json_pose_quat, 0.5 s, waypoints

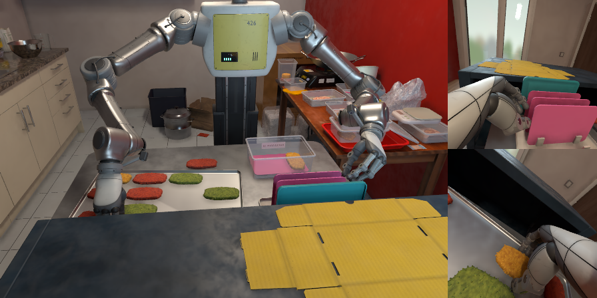R 765 -387 20, 2 0 -100, 100 -1 2, 56, tips 12 13 134, 26 86 135, 7 86 135, -11 43 68. L 697 256 117, 28 -67 -69, -96 -22 -18, 16, tips 16 -35 135, 26 -67 135, 7 -67 135, -11 -43 71. Base. Camera 1420 -132 614, -87 4 -48, 5 100 -1
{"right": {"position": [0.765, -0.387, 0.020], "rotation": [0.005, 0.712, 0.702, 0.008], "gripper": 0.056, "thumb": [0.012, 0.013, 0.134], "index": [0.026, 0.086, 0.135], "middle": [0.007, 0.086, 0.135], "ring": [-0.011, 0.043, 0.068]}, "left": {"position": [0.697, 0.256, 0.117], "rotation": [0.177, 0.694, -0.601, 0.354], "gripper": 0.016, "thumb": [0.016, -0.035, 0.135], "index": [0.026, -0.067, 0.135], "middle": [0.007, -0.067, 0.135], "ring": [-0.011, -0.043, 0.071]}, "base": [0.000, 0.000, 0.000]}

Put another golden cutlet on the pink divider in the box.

{"right": {"position": [0.763, -0.383, 0.047], "rotation": [0.005, 0.707, 0.707, 0.009], "gripper": 0.041, "thumb": [0.012, 0.022, 0.134], "index": [0.026, 0.082, 0.135], "middle": [0.007, 0.082, 0.135], "ring": [-0.011, 0.044, 0.064]}, "left": {"position": [0.698, 0.256, 0.117], "index": [0.026, -0.066, 0.135]}}
